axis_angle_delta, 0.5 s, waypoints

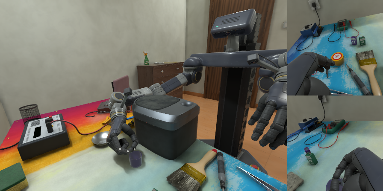R 726 -4 44, -20 78 -59, 95 30 6, 0, tips 18 39 106, 19 55 108, 6 44 67, -10 41 60, -22 40 54. L 491 233 126, 24 -31 -92, -94 -32 -13, 96, tips 15 12 123, 21 -106 124, 4 -106 125, -13 -107 122, -28 -104 102. Camera 914 298 332, -59 -75 -29, -77 63 -6

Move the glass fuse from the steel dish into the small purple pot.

right position: -0.2 0.5 -1.3; rotation: 0.93 -0.27 0.24 0.1; thumb: 0.0 -0.1 0.0; index: 0.0 0.1 0.0; middle: 0.0 0.0 0.0; ring: 0.0 0.0 -0.1; little: 0.0 0.0 0.0
left position: 0.0 0.0 0.0; rotation: 0.19 -0.95 0.26 0.1
